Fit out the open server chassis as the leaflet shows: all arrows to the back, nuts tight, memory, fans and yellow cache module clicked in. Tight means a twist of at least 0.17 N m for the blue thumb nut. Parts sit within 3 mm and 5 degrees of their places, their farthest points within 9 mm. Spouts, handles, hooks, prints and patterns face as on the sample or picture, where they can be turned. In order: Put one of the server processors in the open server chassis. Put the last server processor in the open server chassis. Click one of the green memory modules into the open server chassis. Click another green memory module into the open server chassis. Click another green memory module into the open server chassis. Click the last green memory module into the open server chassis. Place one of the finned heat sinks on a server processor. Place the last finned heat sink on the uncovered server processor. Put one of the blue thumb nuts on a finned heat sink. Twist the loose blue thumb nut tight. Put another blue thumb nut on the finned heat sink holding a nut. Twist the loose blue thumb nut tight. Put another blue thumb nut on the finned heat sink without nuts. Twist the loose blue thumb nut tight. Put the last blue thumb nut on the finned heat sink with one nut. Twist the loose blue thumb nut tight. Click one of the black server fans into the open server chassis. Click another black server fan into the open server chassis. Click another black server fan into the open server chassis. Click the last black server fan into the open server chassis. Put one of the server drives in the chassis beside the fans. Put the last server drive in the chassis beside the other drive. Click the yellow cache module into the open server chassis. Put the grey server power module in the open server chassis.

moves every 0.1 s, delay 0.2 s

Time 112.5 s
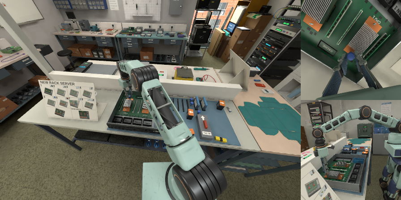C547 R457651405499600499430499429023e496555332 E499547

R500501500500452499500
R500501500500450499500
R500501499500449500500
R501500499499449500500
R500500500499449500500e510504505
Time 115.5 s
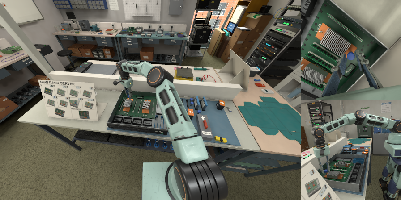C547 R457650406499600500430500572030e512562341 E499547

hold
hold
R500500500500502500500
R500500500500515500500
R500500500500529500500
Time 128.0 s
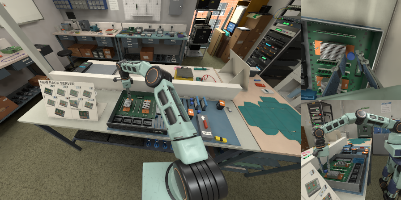C547 R456650406499600499464500593031e511561340 E499547

R500500500500482500500
R500500500500494500500
hold
R500500500500501500481
hold
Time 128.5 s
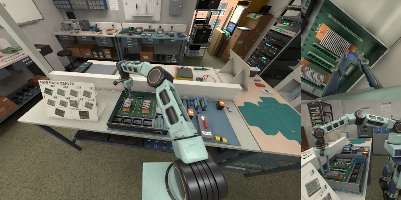C547 R457650406499600500430500572031e513562341 E499547

hold
hold
hold
hold
R500500500500502500500
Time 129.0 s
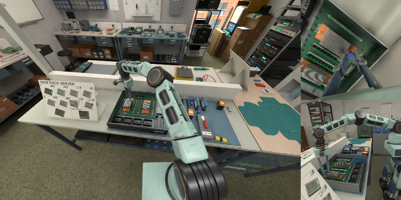C547 R456650406499600500431500572023e513562341 E499547

R500500500500515500500
R500500500500529500500
R500500500500541500500
R500500500500548500500
R500500500500551500500
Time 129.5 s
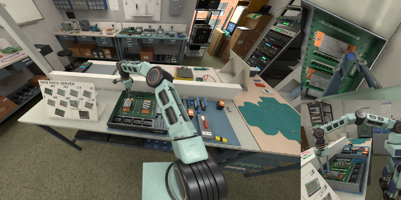C547 R456650406499600500455500589023e512562340 E499547

R500500500500552500500
R500500500500552500500e496497498
R500500500500553500500
R500500500500553500500
R500500500501554500500
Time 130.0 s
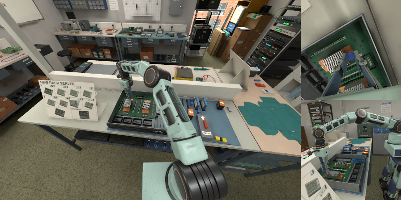C547 R456650406499600499544501590023e509560339 E499547

R500500500501554499500
R500500500500555500500
R500500501500554500500e496499497
R500500501500555500500
R500500501500556500500
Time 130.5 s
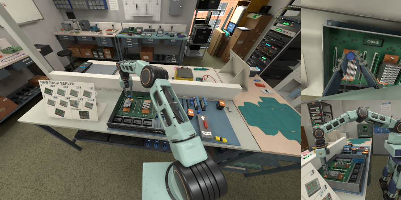C547 R457651405500600500598500518023e506557337 E499547

R500500501501555500500
R500500500501554500500
R500500500501555500500
R500500500500554500500
R500500500500554500500
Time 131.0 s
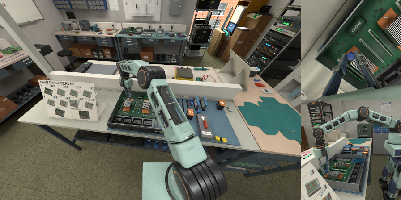C547 R457650406499600500571500429024e502556335 E499547

R500500500500555500500
R500500500500555500500e495499497
R500500500500554500500
R500500500500553500500
R500500500500546500500
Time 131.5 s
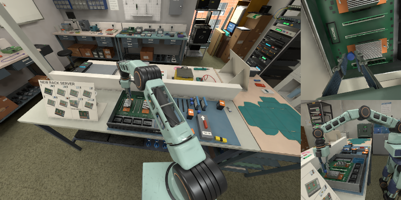C547 R457651406499600499483499401024e499555333 E499547

R500500500500537500500
R500500500500522499500
R500500500500510499500
hold
hold
